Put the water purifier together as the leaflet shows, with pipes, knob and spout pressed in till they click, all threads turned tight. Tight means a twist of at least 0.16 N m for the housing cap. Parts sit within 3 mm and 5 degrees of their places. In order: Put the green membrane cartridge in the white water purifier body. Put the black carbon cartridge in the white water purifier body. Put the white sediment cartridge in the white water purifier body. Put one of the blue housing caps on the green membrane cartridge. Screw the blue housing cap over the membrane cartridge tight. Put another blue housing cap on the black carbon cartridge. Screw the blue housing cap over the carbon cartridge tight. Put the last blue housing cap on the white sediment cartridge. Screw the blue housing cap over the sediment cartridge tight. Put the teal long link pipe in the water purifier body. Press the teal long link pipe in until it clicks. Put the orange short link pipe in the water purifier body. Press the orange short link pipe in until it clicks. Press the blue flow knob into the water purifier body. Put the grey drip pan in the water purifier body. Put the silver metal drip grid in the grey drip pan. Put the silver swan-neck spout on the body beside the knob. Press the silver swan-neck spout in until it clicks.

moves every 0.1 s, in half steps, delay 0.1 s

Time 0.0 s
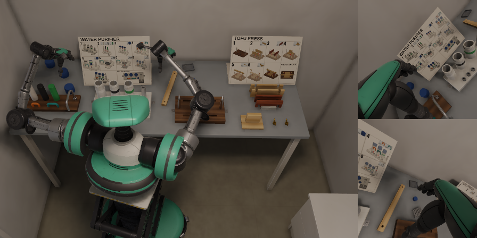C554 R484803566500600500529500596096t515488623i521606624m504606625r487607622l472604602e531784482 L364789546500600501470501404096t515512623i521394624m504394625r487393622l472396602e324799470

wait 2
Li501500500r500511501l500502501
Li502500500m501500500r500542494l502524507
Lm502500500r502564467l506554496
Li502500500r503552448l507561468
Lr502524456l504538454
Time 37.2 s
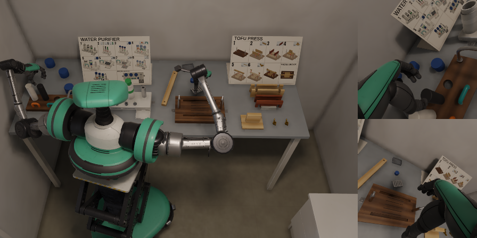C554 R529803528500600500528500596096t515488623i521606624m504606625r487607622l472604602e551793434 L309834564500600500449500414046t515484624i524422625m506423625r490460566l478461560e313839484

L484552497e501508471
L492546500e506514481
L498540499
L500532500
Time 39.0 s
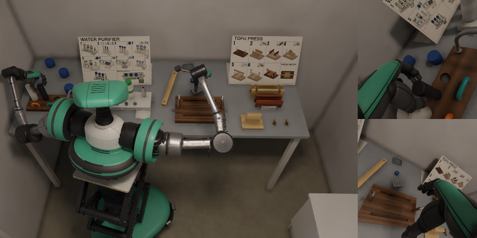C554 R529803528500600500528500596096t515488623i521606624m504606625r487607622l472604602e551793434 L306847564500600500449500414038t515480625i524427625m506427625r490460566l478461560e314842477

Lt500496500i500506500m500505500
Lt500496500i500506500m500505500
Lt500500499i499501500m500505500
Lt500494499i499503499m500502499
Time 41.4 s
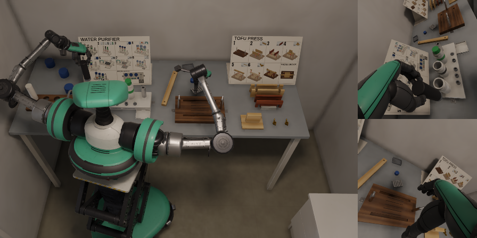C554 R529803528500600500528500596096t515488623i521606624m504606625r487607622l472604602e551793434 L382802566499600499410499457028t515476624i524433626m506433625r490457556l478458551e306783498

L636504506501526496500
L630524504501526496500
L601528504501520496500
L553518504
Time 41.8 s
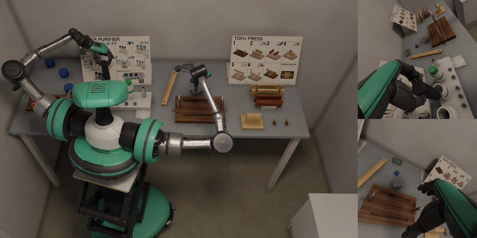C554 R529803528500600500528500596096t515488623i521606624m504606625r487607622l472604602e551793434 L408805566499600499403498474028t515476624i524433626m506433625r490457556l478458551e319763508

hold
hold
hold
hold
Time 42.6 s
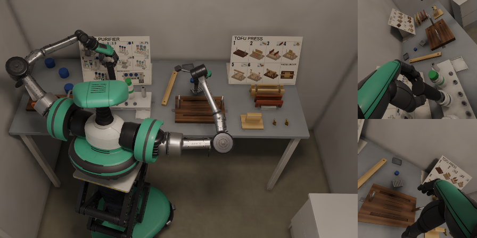C554 R530803528500600500528500596096t515488623i521606624m504606625r487607622l472604602e551793434 L412808567500600499403500476028t515476624i524433626m506433625r490457556l478458551e323762511

L499528502
L500542500
L501564498
L501578498
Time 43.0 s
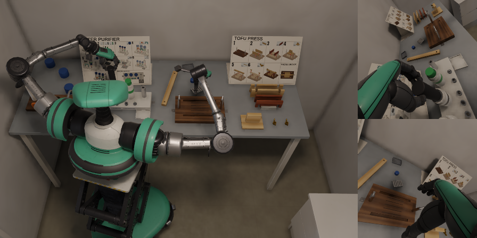C554 R529803528500600500528500596096t515488623i521606624m504606625r487607622l472604602e551793434 L412816568500600498403500476028t515476624i524433626m506433625r490457556l478458551e322764512

L500580500
L500580500
L500576500
L501558498
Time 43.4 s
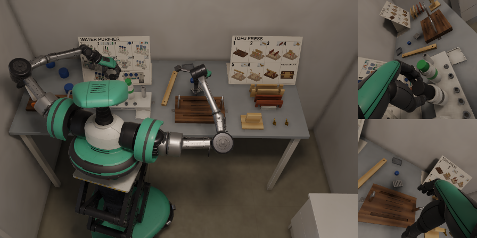C554 R529803528500600500528500596096t515488623i521606624m504606625r487607622l472604602e551793434 L412833567500600498403500476028t515476624i524433626m506433625r490457556l478458551e322768515

L500534500
L500514500
hold
hold
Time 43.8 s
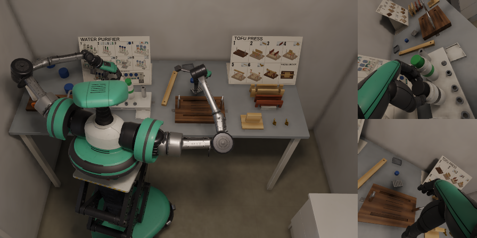C554 R529803528500600500528500596096t515488623i521606624m504606625r487607622l472604602e551793434 L412839567500600498403500476028t515476624i524433626m506433625r490457556l478458551e322770517

L500502500t503478494i498512497m500509497
Lt501493499i499504499m500503499
Lt500501500i500499500m500499500
Lt500501500i500499500m500499500
Lt500501500i500498500m500498500
L498496499t500501500i500498500m500498500
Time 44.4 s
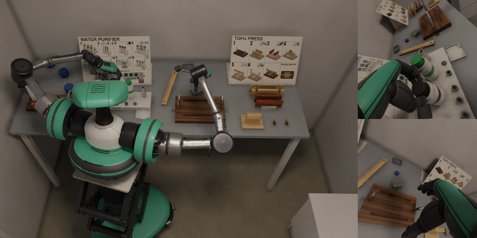C554 R529803528500600500528500596096t515488623i521606624m504606625r487607622l472604602e551793434 L412839567500600498403500476032t515478624i524431626m506432625r490457556l478458551e323770517

L496472499500498500500t500505500i500493500m500494500r500501502l500501501
L488446498500494500500t500507500i500492500m500492500r500503503l500500503
L448436499500484500500t500505500r500502506l500501504
L403444495500474500500r500501504l501502506
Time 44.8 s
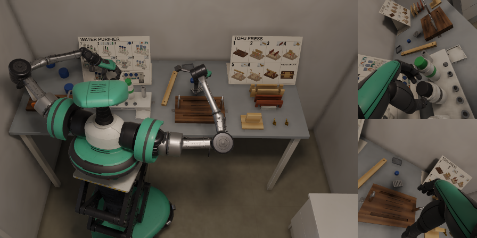C554 R529803528500600500528500596096t515488623i521606624m504606625r487607622l472604602e551793434 L410833567500600498404500474044t514483624i524424626m506425625r490459558l478459553e321769515

L372458494500466500500i499500500r500500503
L364470492499464502500t501500500r500500502l500500502
L364480494499466502500m501500500r500500502l500500502
L366484494499468504500r500500502
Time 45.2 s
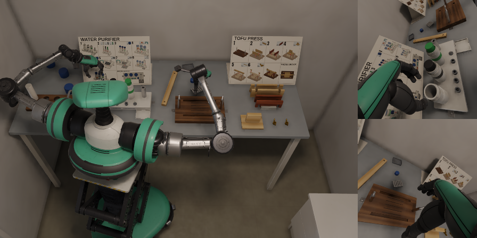C554 R529803528500600500528500596096t515488623i521606624m504606625r487607622l472604602e551793434 L385825567502600499412501452047t515484624i524423626m506423625r490460562l478460558e306784500

L364486494499468504500r500500502l501501502e502652461
L362486493499468504500r500500502
L360486493497468503500r500500502
L360484493497468503500
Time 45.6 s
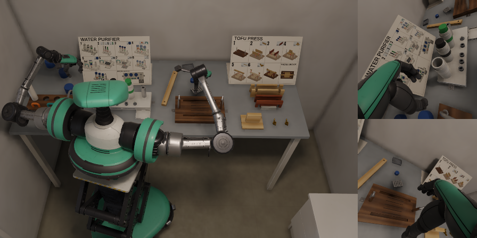C554 R529803528500600500528500596096t515488623i521606624m504606625r487607622l472604602e551793434 L359821566502600500424502435046t515484624i523423626m507423625r490460565l479461560e304817491

L361486491499470504500
L363486491499470504500
L362484493499470504500
L362484493499468504500
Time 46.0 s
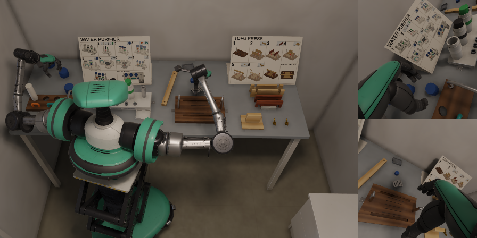C554 R529803528500600500528500596096t515488623i521606624m504606625r487607622l472604602e551793434 L332818565502600500440501420046t515484624i523423626m507423625r490460566l479461560e307826486

L362486493499464504500e493490489
L364492494499462502500e493488489
L368510493499464502500
L381526493499468502500
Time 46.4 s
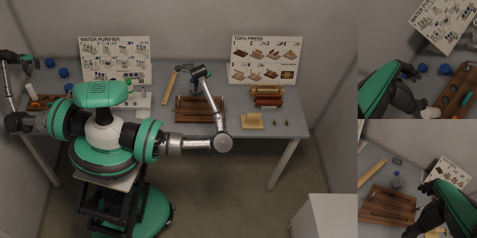C554 R529803528500600500528500596096t515488623i521606624m504606625r487607622l472604602e551793434 L304816564501600500461501408046t515484624i523423626m507423625r490460566l479461560e306825484

L424524496499478504500
L467508498
hold
L500498500
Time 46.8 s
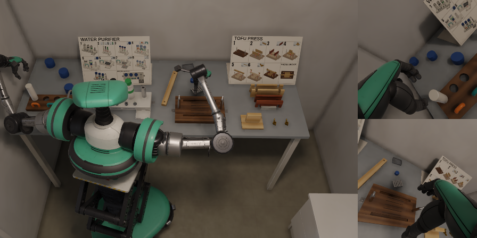C554 R529803528500600500528500596096t515488623i521606624m504606625r487607622l472604602e551793434 L291820564501600500473500404046t515484624i523423626m507423625r490460566l479461560e306826483

hold
L500500500
L505498506500502500500
L513494512502506501500
